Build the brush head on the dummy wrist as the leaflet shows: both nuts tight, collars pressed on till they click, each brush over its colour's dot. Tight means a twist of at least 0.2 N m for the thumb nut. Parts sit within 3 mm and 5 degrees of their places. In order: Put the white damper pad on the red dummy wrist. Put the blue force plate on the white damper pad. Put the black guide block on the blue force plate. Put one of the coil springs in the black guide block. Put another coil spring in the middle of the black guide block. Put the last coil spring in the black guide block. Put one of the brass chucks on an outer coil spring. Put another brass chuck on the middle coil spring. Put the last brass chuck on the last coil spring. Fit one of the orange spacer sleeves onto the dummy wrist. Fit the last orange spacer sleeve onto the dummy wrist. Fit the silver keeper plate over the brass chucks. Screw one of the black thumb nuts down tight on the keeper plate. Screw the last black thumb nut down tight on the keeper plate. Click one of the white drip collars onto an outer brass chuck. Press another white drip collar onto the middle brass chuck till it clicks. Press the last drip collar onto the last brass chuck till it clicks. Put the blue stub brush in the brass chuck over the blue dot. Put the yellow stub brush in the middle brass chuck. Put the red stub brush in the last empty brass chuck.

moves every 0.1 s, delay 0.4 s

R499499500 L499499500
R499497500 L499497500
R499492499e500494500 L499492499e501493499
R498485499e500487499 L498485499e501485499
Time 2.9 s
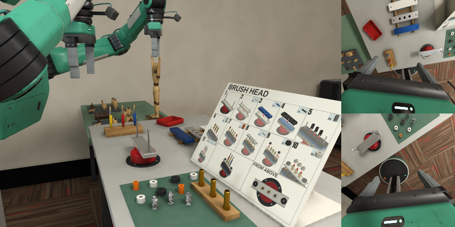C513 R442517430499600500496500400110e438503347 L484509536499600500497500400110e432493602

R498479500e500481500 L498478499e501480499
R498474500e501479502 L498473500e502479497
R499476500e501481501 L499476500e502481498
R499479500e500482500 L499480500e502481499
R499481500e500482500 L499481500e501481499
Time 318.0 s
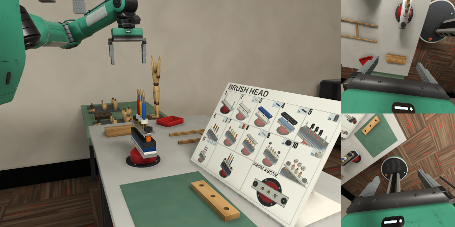C513 R460484360499600500496500400110e455470278 L458515515500600500406500466110e383485564

hold
hold
hold
hold
hold
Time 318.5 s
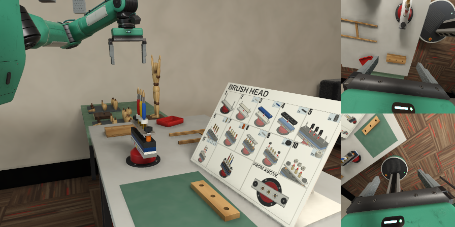C513 R460484360499600500496500400110e455470278 L458515515500600500406500466110e384485564

hold
hold
hold
hold
hold
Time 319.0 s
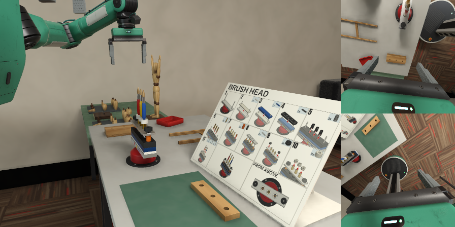C513 R460484360499600500496500400110e455470278 L458515515500600500406500466110e384485564

done
